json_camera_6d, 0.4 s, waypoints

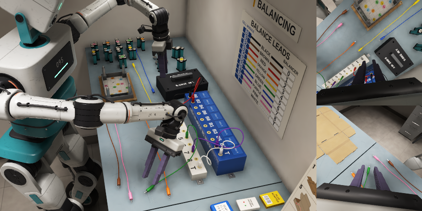R -26 254 1149, -34 92 22, -77 -40 50, 35. L 25 -144 1437, 8 79 61, 24 -61 75, 24. Base. Camera 982, 0 -78 -63
{"right": {"position": [-0.026, 0.254, 1.149], "rotation": [-0.542, -0.003, -0.840, -0.769, -0.401, 0.497], "gripper": 0.035}, "left": {"position": [0.025, -0.144, 1.437], "rotation": [-0.966, -0.086, 0.244, 0.245, -0.609, 0.754], "gripper": 0.024}, "base": [0.000, 0.000, 0.000]}

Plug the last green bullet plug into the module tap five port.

{"right": {"position": [-0.026, 0.256, 1.151], "rotation": [-0.478, -0.022, -0.878, -0.812, -0.368, 0.452], "gripper": 0.038}, "left": {"position": [0.025, -0.144, 1.437], "rotation": [-0.966, -0.086, 0.244, 0.245, -0.609, 0.755], "gripper": 0.024}, "base": [0.000, 0.000, 0.000]}
